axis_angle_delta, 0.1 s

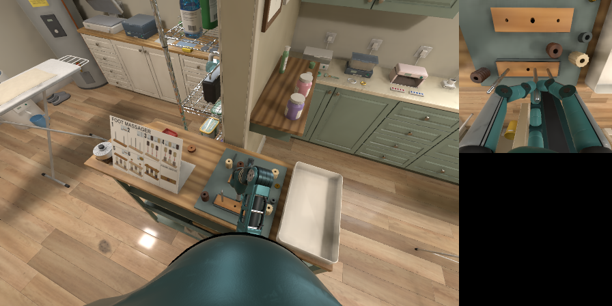R 449 -2 157, 0 -1 -100, -71 -70 1, 3, tips 0 -8 152, 9 5 152, -10 6 152. Base. Camera 104 9 886, 60 7 -79, 12 -99 0

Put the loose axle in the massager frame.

position: -0.6 2.0 -1.3; rotation: 0.92 -0.39 0.10 0.3; gripper: 2.1; thumb: 0.0 2.0 -1.4; index: -2.7 -1.6 -2.2; middle: 2.8 -1.7 -2.2
base: 0.0 0.0 0.0
